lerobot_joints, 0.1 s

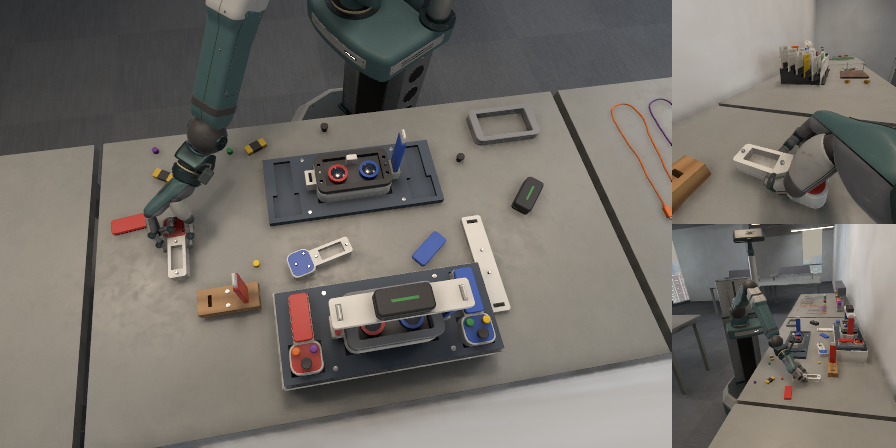R joints -16 49 94 -20 59, 739 238 25, 34 64 -69, 89 -45 2, 20, tips 16 20 124, 15 66 125, 6 44 69. Torso joints 487. Base. Camera 684 658 826, -27 -28 -92, -77 64 3
{"j1.pos": -16.4, "j2.pos": 48.9, "j3.pos": 93.7, "j4.pos": -19.8, "j5.pos": 58.9, "grip.pos": 21, "thumb_x.pos": 15.5, "thumb_y.pos": 20.1, "thumb_z.pos": 124.2, "index_x.pos": 15.0, "index_y.pos": 66.2, "index_z.pos": 125.2, "middle_x.pos": 6.1, "middle_y.pos": 44.0, "middle_z.pos": 69.3, "t1.pos": 486.5, "forward.pos": 0.0, "left.pos": 0.0, "turn_left.pos": 0.0}

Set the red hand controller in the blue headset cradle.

{"j1.pos": -16.6, "j2.pos": 49.0, "j3.pos": 92.4, "j4.pos": -16.2, "j5.pos": 56.3, "grip.pos": 5, "thumb_x.pos": 15.5, "thumb_y.pos": 27.1, "thumb_z.pos": 123.2, "index_x.pos": 16.0, "index_y.pos": 60.7, "index_z.pos": 124.2, "middle_x.pos": 6.1, "middle_y.pos": 44.0, "middle_z.pos": 67.1, "t1.pos": 486.3, "forward.pos": -0.2, "left.pos": 0.0, "turn_left.pos": 0.0}
